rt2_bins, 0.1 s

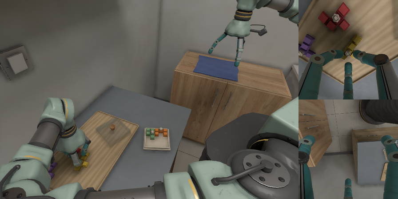R 448 -258 1141, 0 0 -100, 0 100 0, 142, tips 0 -82 147, 71 41 147, -71 41 147. L 470 458 876, 0 0 -100, 34 -94 0, 25, tips 0 20 146, 18 -10 146, -18 -10 146. Base. Camera 45 428 1453, 64 -42 -64, -53 -85 3

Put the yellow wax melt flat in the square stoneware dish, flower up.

0 128 128 128 128 128 128 0 128 128 128 128 128 128 128 128 128 127 128 123 128 128 128 211 128 128 128 128 128 128 128 128 128 128 128 128
